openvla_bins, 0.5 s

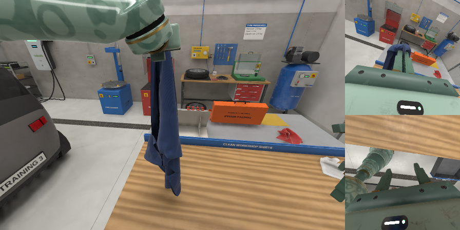R 435 190 339, 0 89 46, 97 -11 22, 59. L -32 -204 415, 6 -30 95, 99 -8 -9, 5. Base. Head 6 29. Camera 1641, 0 -88 -48

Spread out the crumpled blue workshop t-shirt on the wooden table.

128 128 128 128 128 128 138 127 129 125 93 126 96 5 128 128 128 128 128
